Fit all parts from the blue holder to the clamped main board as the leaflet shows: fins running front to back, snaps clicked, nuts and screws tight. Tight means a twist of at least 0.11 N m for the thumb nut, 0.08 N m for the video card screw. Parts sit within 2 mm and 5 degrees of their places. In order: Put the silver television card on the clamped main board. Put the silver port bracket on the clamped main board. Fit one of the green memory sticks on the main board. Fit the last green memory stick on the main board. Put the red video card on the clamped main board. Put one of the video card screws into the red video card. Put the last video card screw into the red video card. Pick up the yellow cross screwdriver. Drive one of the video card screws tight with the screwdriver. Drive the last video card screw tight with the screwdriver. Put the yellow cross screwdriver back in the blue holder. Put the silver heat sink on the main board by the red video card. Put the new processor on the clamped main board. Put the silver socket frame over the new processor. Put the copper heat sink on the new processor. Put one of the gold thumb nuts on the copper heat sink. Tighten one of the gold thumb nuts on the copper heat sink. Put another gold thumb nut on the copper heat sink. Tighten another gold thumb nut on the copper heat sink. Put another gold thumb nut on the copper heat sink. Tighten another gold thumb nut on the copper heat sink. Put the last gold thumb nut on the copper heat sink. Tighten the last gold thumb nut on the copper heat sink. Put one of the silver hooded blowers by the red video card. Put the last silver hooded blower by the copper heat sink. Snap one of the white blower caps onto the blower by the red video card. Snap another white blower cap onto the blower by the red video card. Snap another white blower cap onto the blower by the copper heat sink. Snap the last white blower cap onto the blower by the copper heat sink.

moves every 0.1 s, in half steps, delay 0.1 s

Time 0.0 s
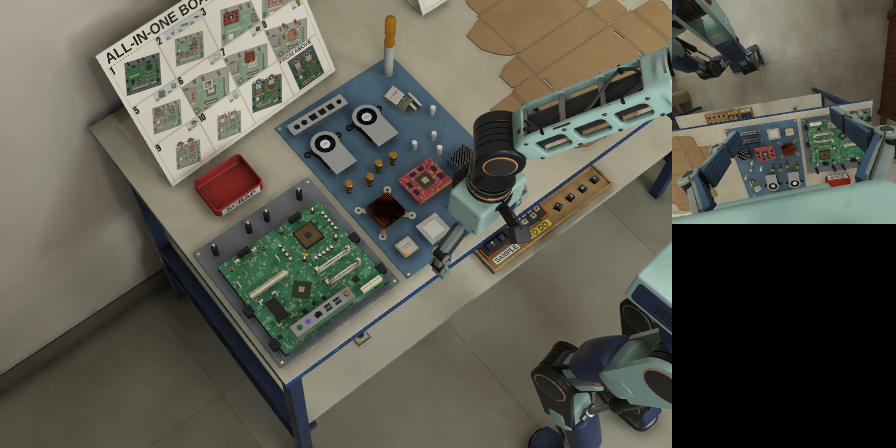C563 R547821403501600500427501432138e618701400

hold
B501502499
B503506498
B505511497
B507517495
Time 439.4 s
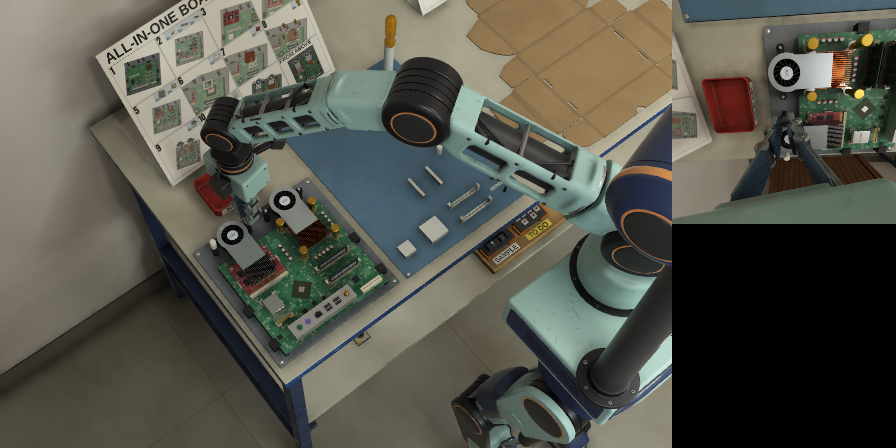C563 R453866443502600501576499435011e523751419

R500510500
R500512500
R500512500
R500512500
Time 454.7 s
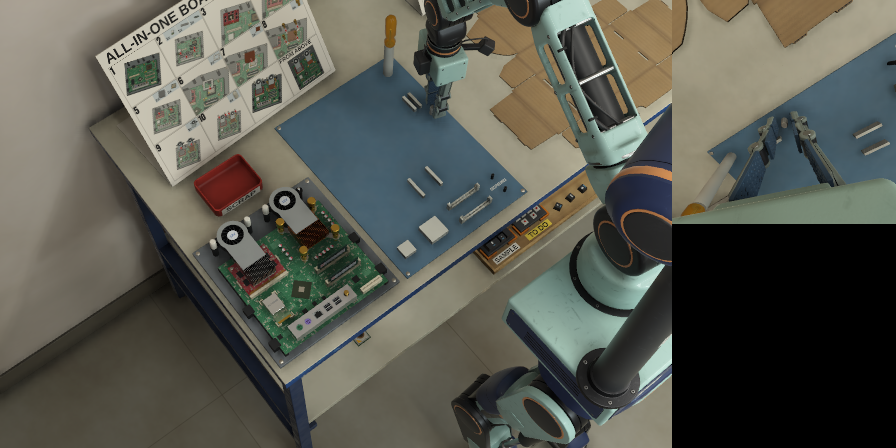C563 R542877508501600499534499406024e564739459

R500500500500500500476
hold
hold
hold
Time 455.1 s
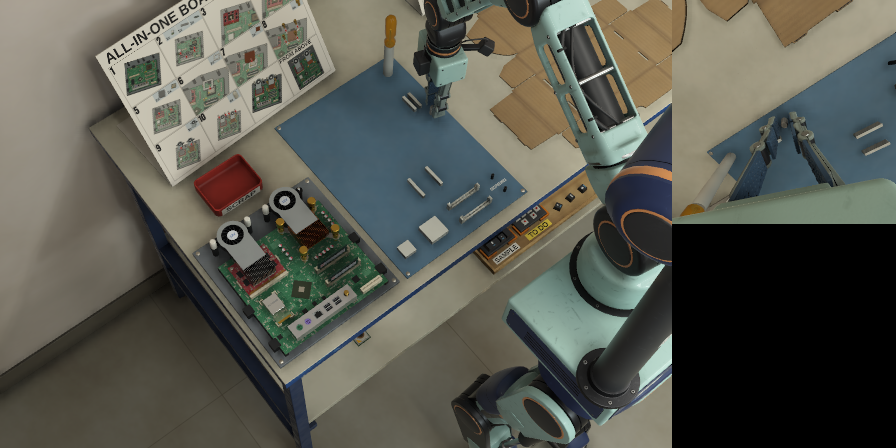C563 R542877508501600499534499406015e564739459

hold
hold
hold
hold
R500480500
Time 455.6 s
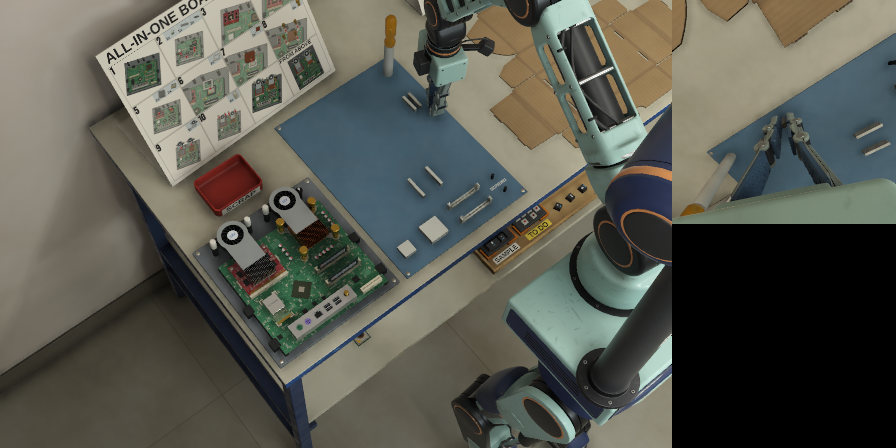C563 R542877508501600499534499406010e564739459

R500458500
R499432498
R494418495
R473426481497494500500
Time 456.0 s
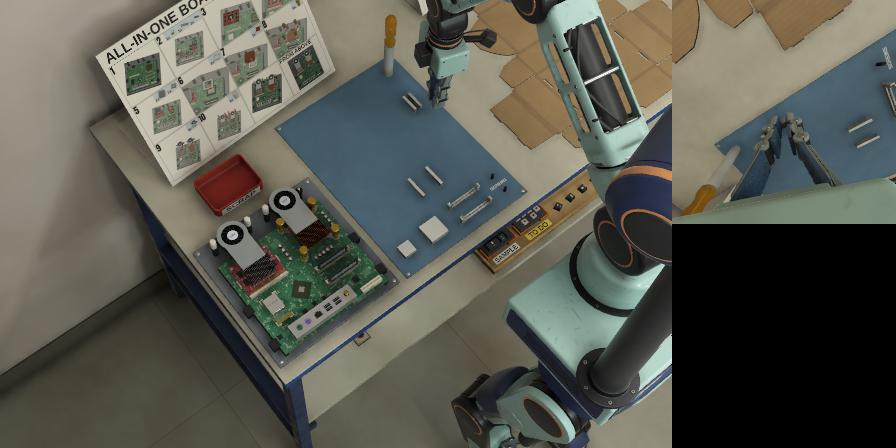C563 R542869508501600500534500406010e566734455

R449450463497488500500
R427476448499484498500e465484461
R417492438500482500500
R413500436500480500500
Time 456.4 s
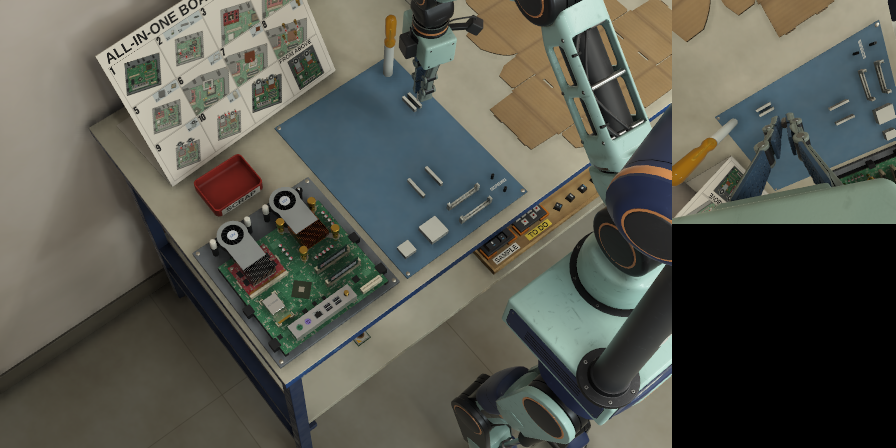C563 R532857501501600499541499409010e563727447

R414500438500480500500
R414500438500482500500
R409500434498480501500
R410500433498480501500
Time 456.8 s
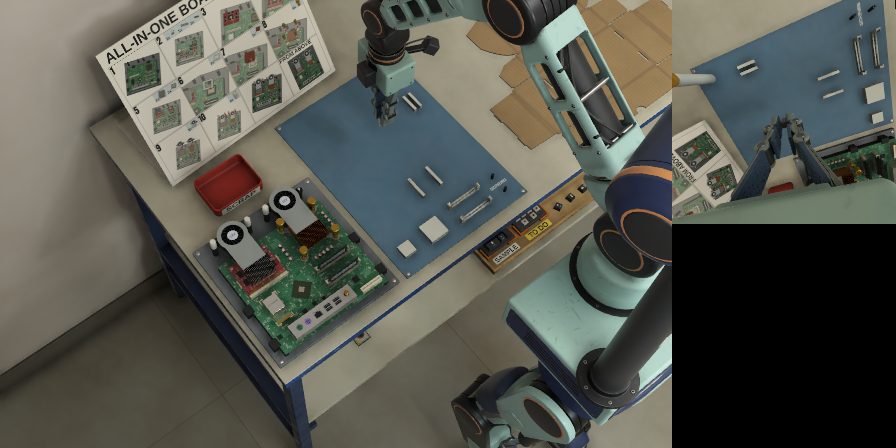C563 R513857487501600500554499416010e554727440

R412502434500480500500
R412502434501480502500
R414500438501482502500
R418502439498482501500e458520469
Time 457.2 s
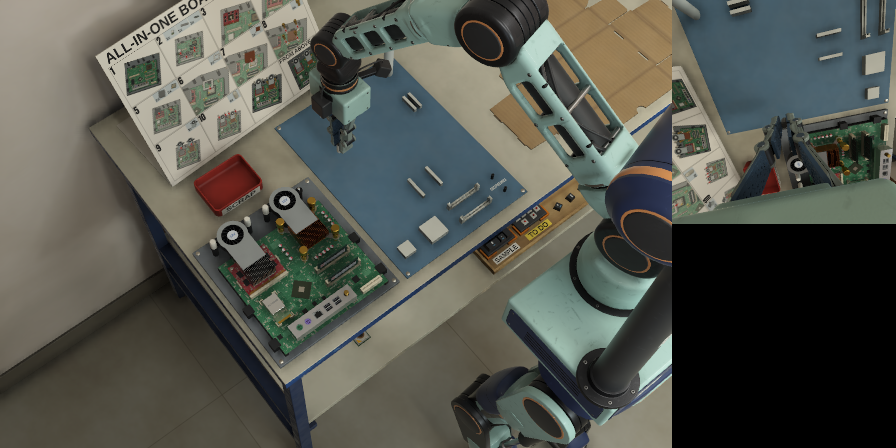C563 R493857473501600500566499425010e546730434

R426508443498482501500e459524473
R447520460500488503500
R470530478501494502500
R488528491
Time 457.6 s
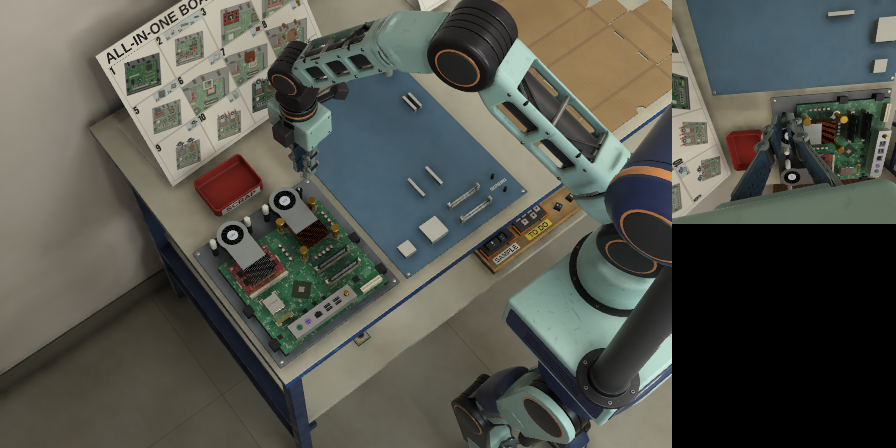C563 R478859461501600500575499433010e537735429

R496518498
R500508500
R501504502
hold
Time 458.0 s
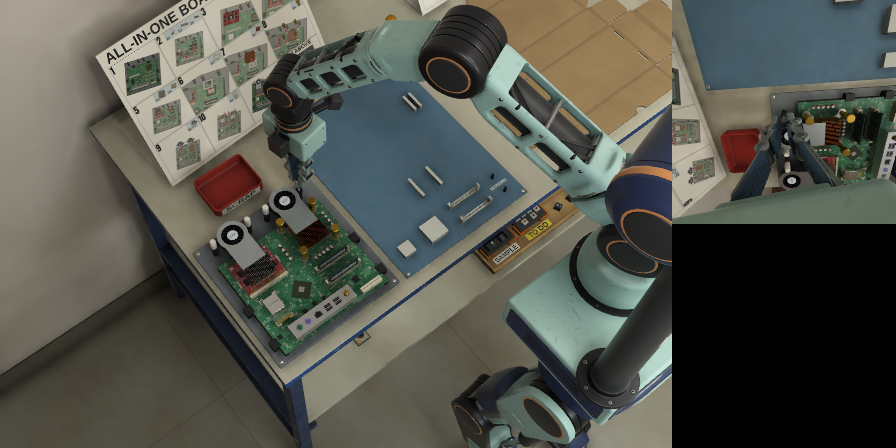C563 R476864460501600500575499434010e535737429

R500500500500498500500
R500500500
hold
hold
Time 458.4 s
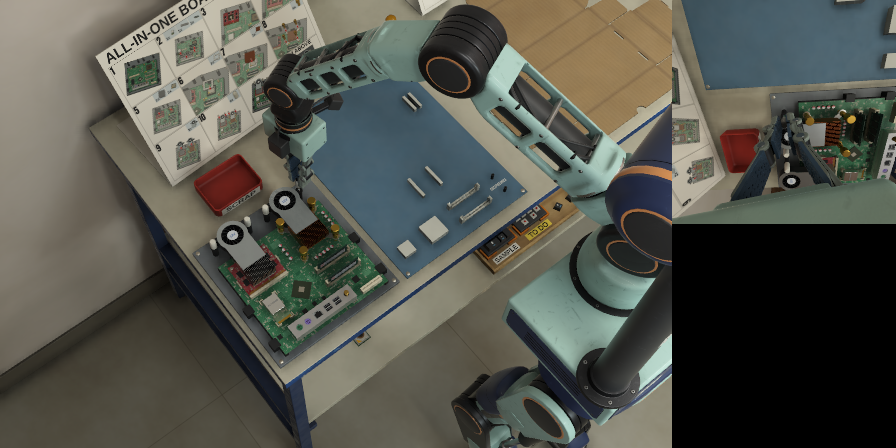C563 R476864460501600500576499435010e535738429

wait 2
R500502500
R500504500
R498506501
R498508501
R500510500
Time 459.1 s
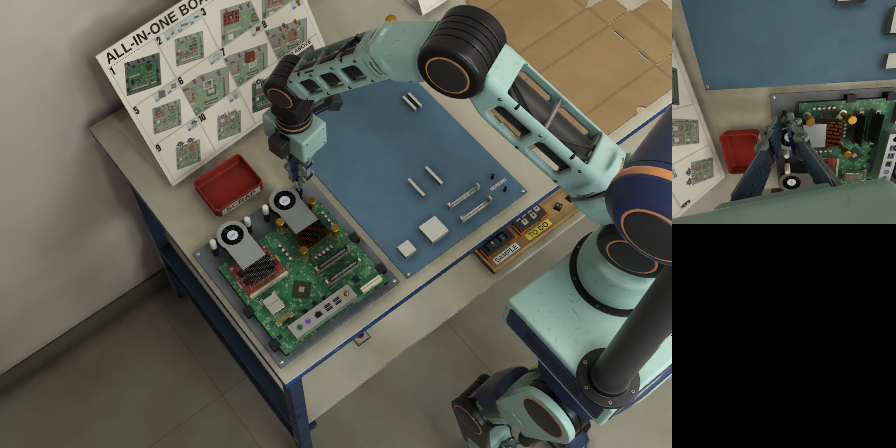C563 R476865460501600500576499435010e535738429

R502512499
R502512499
R500512500
R500510500
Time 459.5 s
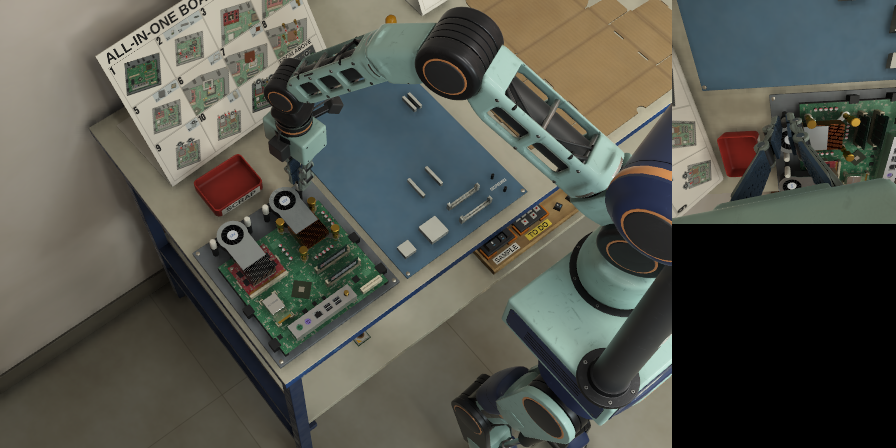C563 R476867460501600500576499435010e534740430

R501510502
R501510502
R500510500
R500512500
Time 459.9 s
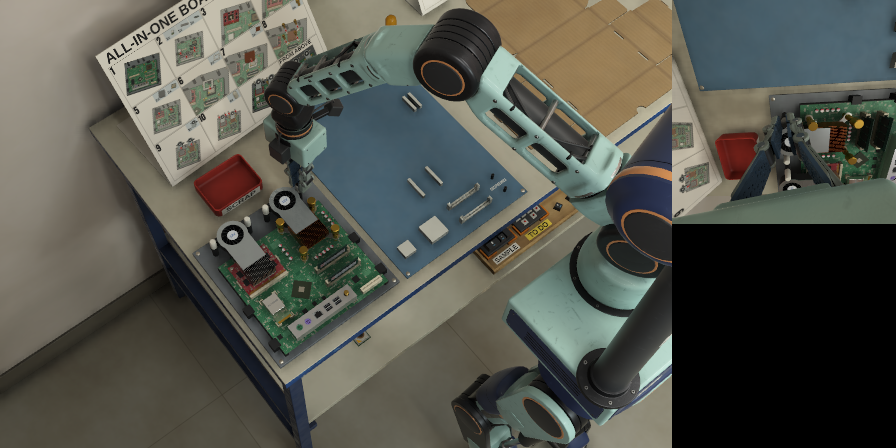C563 R476869460501600500576499435010e533741430

hold
R501512502
hold
hold
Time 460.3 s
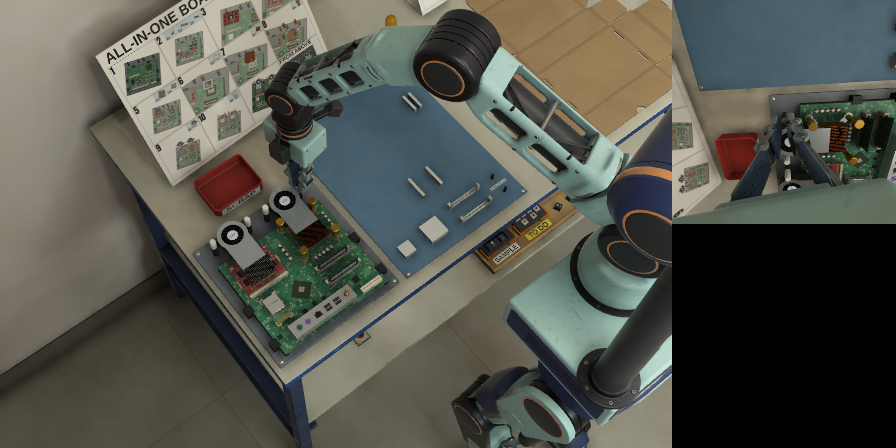C563 R476869460500600500576499435010e533741430

R501506502
R501502502500500497510
R501500502502500499508
hold
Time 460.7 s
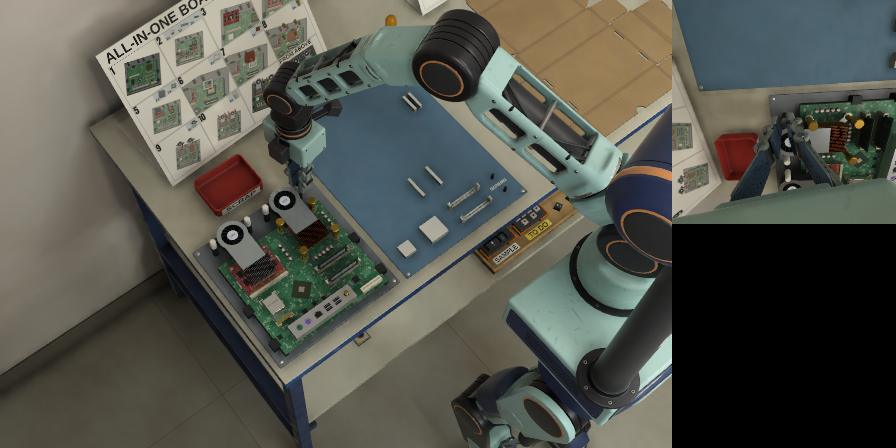C563 R476869460502600500576499435014e533741430

hold
R500498500
R500484500
R500464497
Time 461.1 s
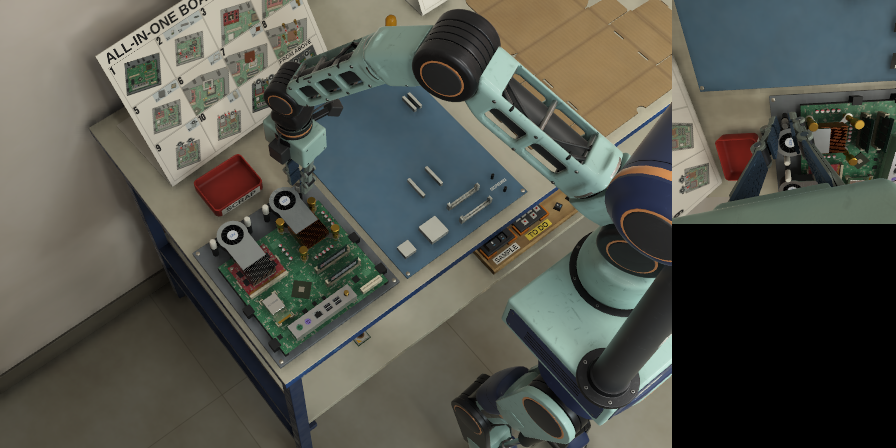C563 R476869460501600500576499435018e533741430

R500438493500506500500
R499420483499516498540
R502418463499530498540
R502424443500546500540
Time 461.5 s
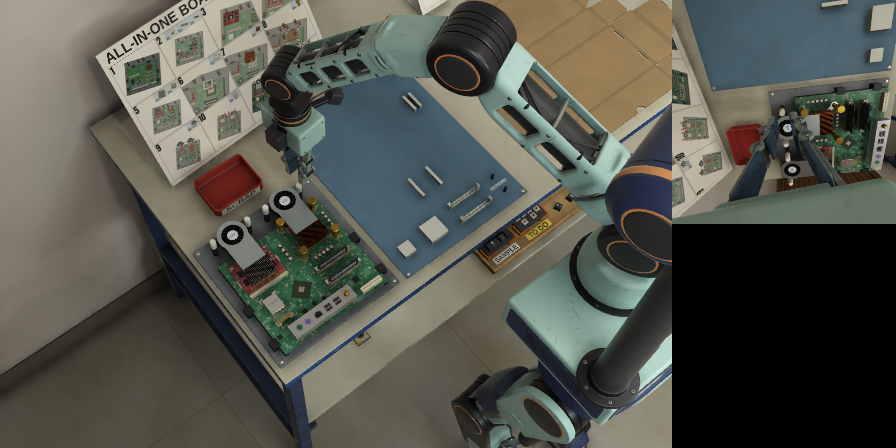C563 R476854458501600500570499428025e537733427

R503436435500554500540
R502442430499558498540
R503446432499558498540
R503446432499556498540
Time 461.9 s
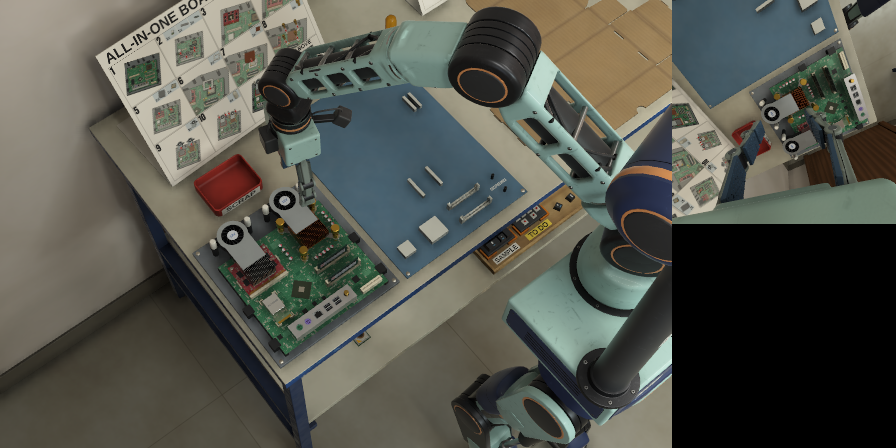C563 R477840443501600500535500406079e542722414

R503448435499554498540
R502452440499550498537
R502464453499538498500
R501478472499522498500
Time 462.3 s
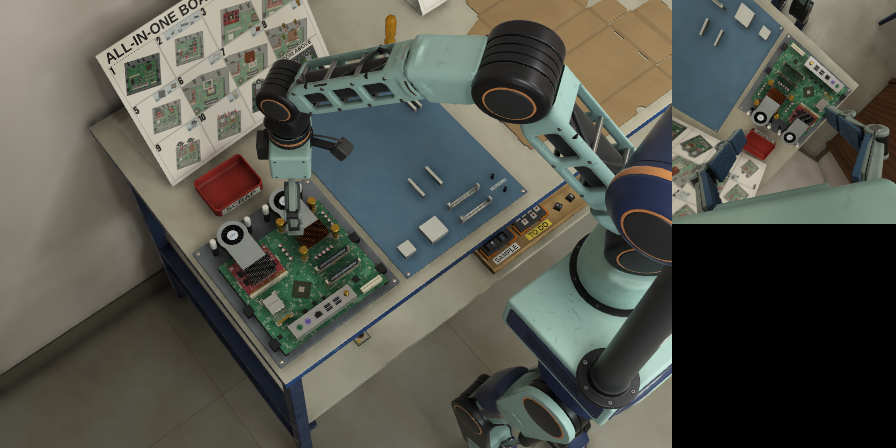C563 R478829430501600500496500400135e547715404

R499490486499512498500
R500494493500506500500
R500496497500504500500
R500498500
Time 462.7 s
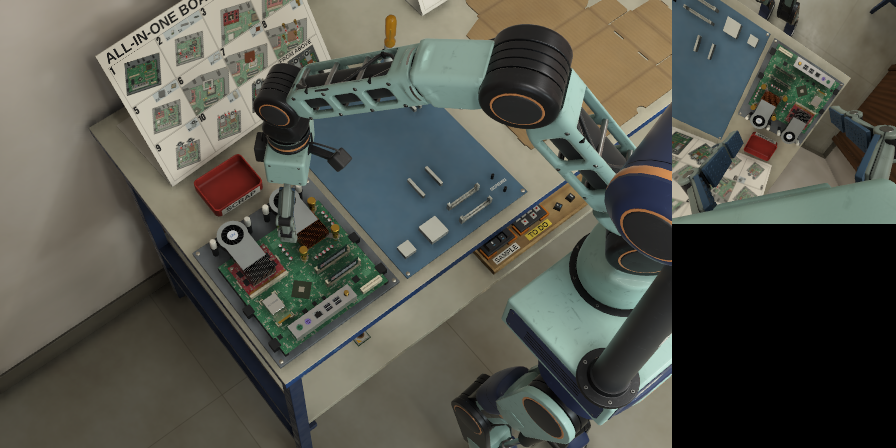C563 R478826426501600500487500401138e548713401

hold
R500500500
hold
hold
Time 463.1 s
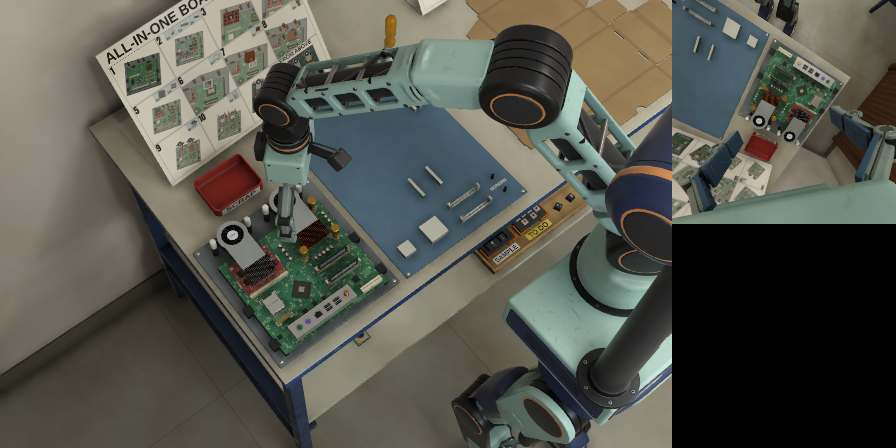C563 R478826426501600500486500401138e548713401

hold
hold
hold
hold
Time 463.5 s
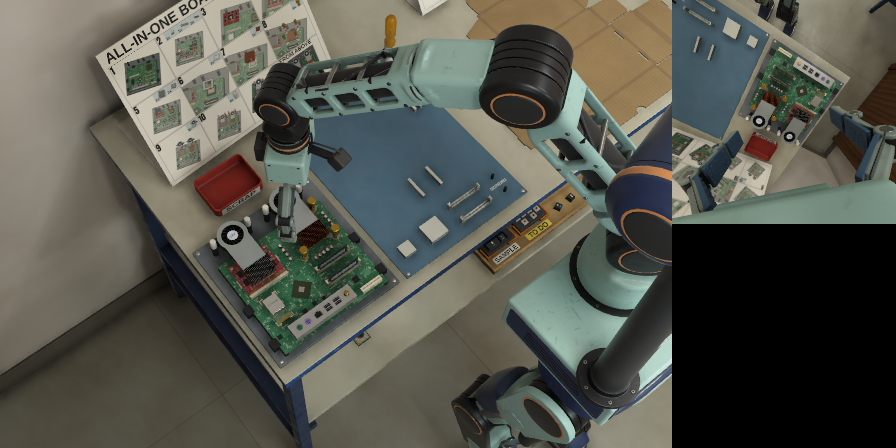C563 R478826426501600500487500401138e548713401

hold
hold
hold
hold
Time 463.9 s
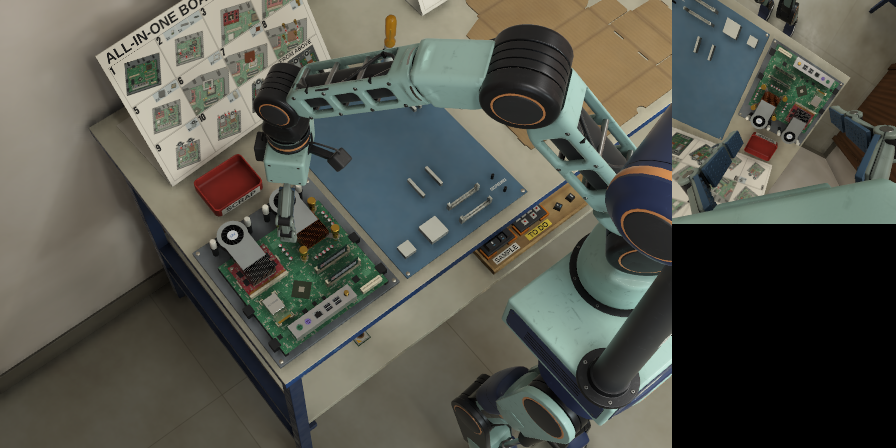C563 R478826426501600500487500401138e548713401

done
